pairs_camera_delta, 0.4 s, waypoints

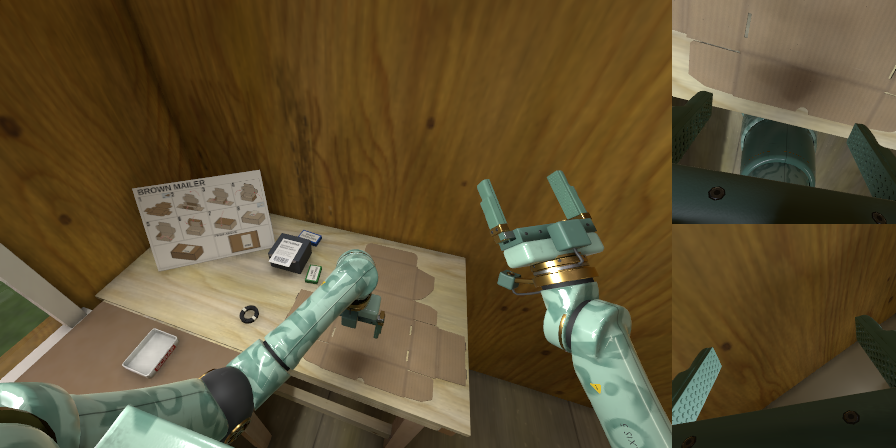R 287 -61 415, -15 -93 35, -99 13 -9, 110. L 38 246 651, 0 74 67, 96 19 -20, 110. Base. Head 16 42. Camera 784, 0 -74 -67

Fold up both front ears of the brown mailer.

R: position x=-118 y=+15 z=+34 rotation rx=+13.7 ry=+25.1 rz=-53.9 | L: position x=+0 y=+0 z=+0 | base forward=+0 left=+0 turn_left=+0.0
